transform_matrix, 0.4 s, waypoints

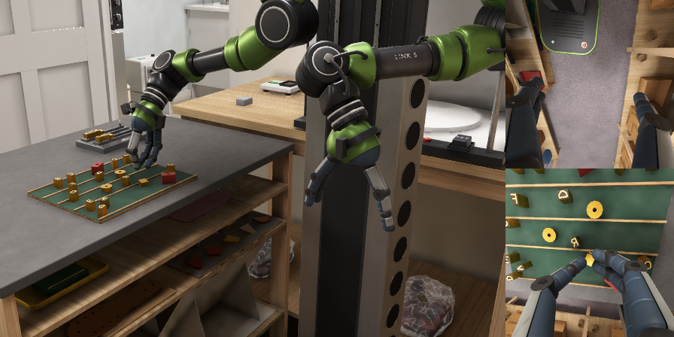R 206 -413 65, 14 -14 -98, -96 -26 -11, 8, tips 0 -13 146, 12 12 147, -12 11 146. L 224 190 138, 0 0 -100, 0 100 0, 126, tips 0 75 145, 12 -74 147, -12 -74 147. Base. Camera 955 643 533, -69 -63 -36, -68 74 0
right matrix: 0.236 -0.961 0.145 0.206 -0.956 -0.256 -0.140 -0.413 0.172 -0.105 -0.979 0.065; gripper: 0.008; thumb: 0.000 -0.013 0.146; index: 0.012 0.012 0.147; middle: -0.012 0.011 0.146
left matrix: -1.000 0.004 0.001 0.224 0.004 1.000 -0.003 0.190 -0.001 -0.003 -1.000 0.138; gripper: 0.126; thumb: 0.000 0.075 0.145; index: 0.012 -0.074 0.147; middle: -0.012 -0.074 0.147
base: 0.000 0.000 0.000

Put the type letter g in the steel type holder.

right matrix: 0.439 -0.889 0.128 0.205 -0.884 -0.453 -0.114 -0.411 0.159 -0.063 -0.985 0.066; gripper: 0.024; thumb: 0.000 -0.021 0.146; index: 0.012 0.020 0.147; middle: -0.012 0.020 0.147
